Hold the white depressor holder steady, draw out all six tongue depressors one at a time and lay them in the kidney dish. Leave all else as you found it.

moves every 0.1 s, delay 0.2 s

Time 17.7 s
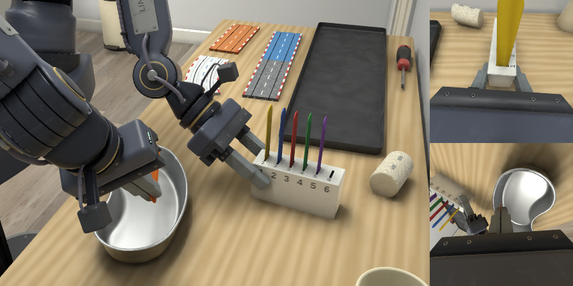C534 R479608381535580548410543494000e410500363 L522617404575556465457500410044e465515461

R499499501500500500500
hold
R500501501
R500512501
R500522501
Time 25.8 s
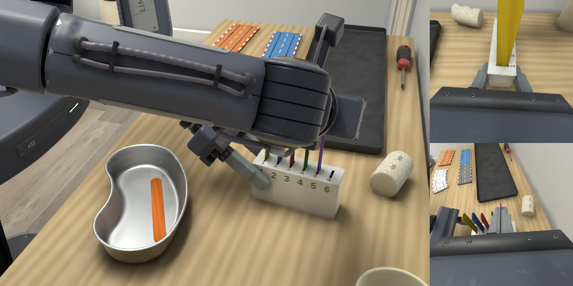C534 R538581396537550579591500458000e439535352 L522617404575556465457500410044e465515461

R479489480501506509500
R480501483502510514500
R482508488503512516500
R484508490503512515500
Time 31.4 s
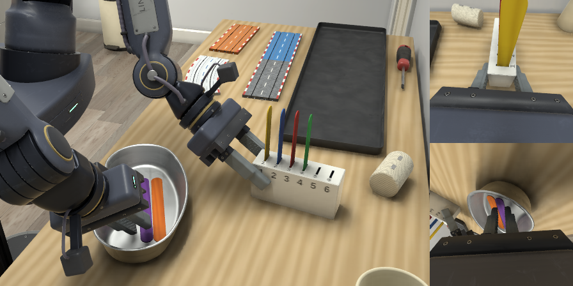C534 R474620381536580548409542497012e412506356 L522617404575556465457500410044e465515461

R510471501497493494500
R513476501495489489500
R514480501494487487500
R514484500494486486500
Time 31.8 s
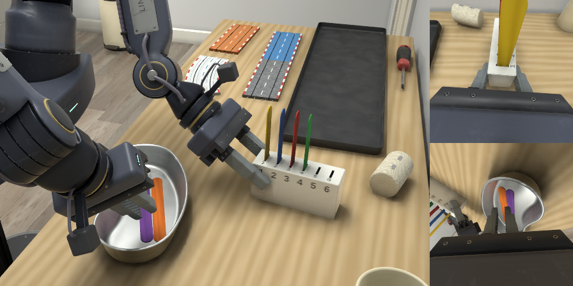C534 R477611381538579548414549487012e409502359 L522617404575556465457500410044e465515461

R513487501494486486500
R512488501495486486500
R513488502495487487500
R514489502494487487500
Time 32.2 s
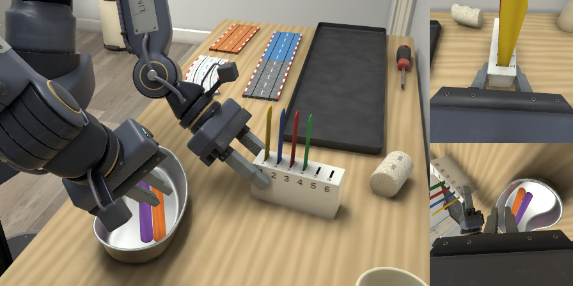C534 R483605381543575550429563467012e406502358 L522617404575556465457500410044e465515461

R514490502494486486500
R514489501494486486500
R514490502494486486500
R515490503494487486500
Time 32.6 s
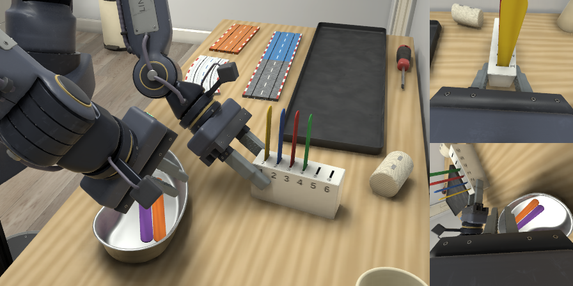C534 R490601381548571553453571447012e406504355 L522617404575556465457500410044e465515461

R515491502494487487500
R515491502494487487500
R515491503494486486500
R514492503494486486500
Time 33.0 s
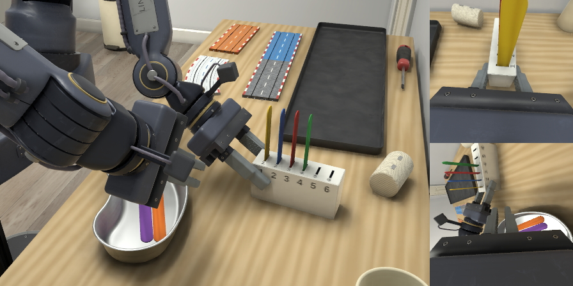C534 R496598381550567555475572436012e407507353 L522617404575556465457500410044e465515461

R515492503494487487500
R515492503494487487500
R515492503495486486500
R515493503494486486500
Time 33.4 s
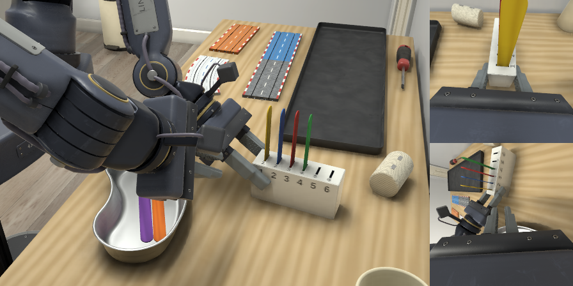C534 R502595382551562560502568427012e409511349 L522617404575556465457500410044e465515461

R515493504494486486500
R515493505494487486500
R514494504494487487500
R515494505494486487500
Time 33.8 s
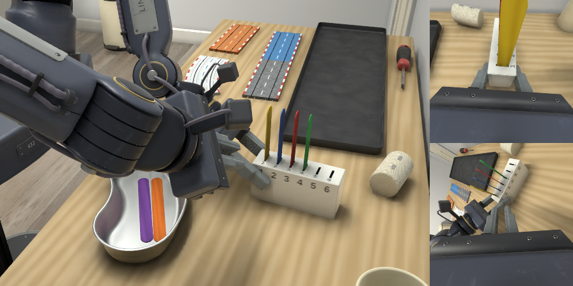C534 R508592383550557565530559425012e412516346 L522617404575556465457500410044e465515461

R515493505494486486500
R515494506494486486500
R514495505494487486500
R514495506495487487500
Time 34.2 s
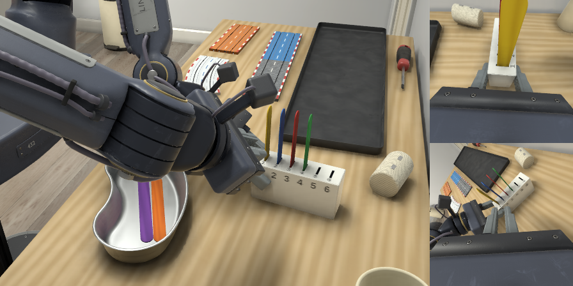C534 R515590384547554570554544429012e417522344 L522617404575556465457500410044e465515461

R514495506494487487500
R514495507494487486500
R514496508494486486500
R514497507494486487500
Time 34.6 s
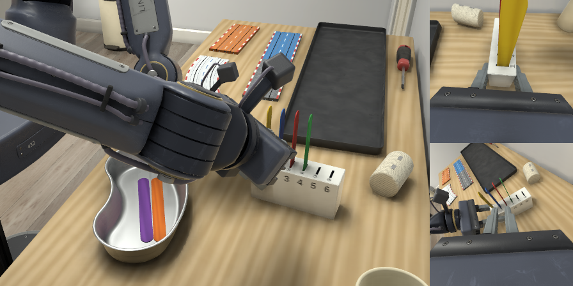C534 R521588386544551574574526438012e423528344 L522617404575556465457500410044e465515461

R515497510494486487500
R515497512495488487500
R514498515496491490500
R512499516497494493500
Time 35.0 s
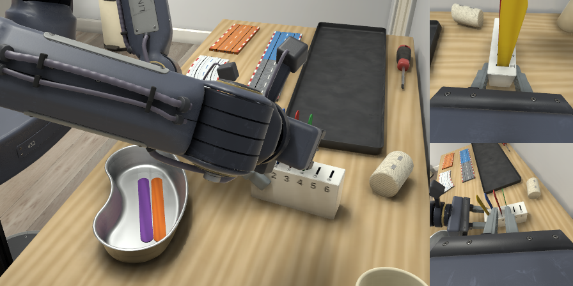C534 R527588390538550578588506453012e430534345 L522617404575556465457500410044e465515461

R507500511
hold
R500499501500500500500
hold
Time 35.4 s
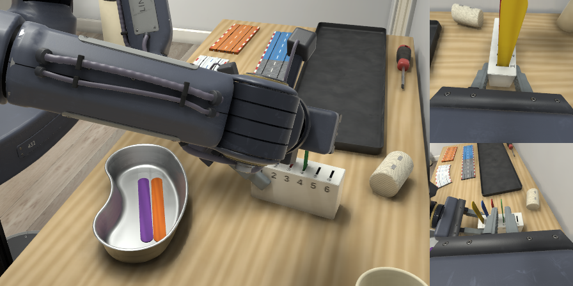C534 R531588394537550578591500458012e434536347 L522617404575556465457500410044e465515461

R499499501
R500500502
R503503507
R506507513
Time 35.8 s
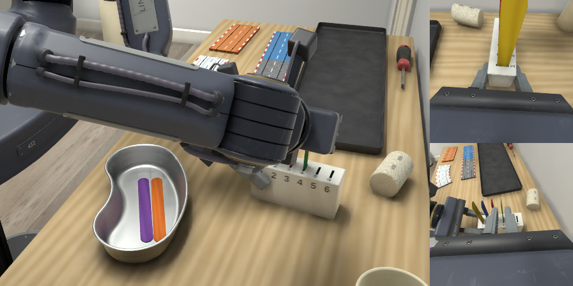C534 R531588394537550579591500458012e434536347 L522617404575556465457500410044e465515461

R505508514
R504506511
R502503506
R501501505
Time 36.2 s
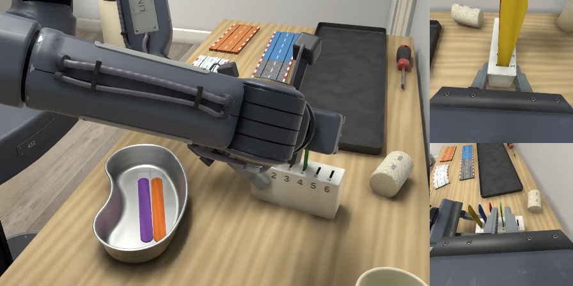C534 R533591398537550579591500458012e437538348 L522617404575556465457500410044e465515461

hold
hold
hold
R499499501500500500488
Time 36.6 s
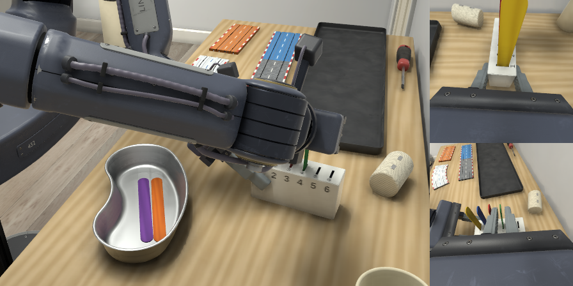C534 R534591399537550579591500458012e437539349 L522617404575556465457500410044e465515461

hold
hold
hold
hold
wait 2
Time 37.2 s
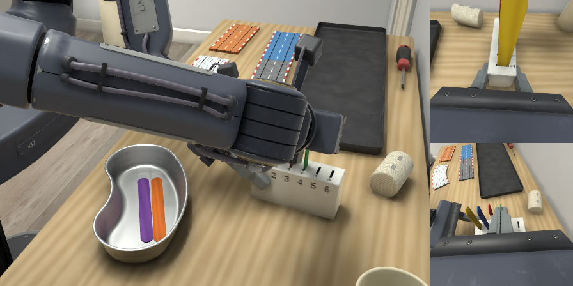C534 R534591399537550579591500458000e437539349 L522617404575556465457500410044e465515461

hold
R499491501
R499481501
R499469501
R498463500
R491465492500501501500
R484473483500503504500
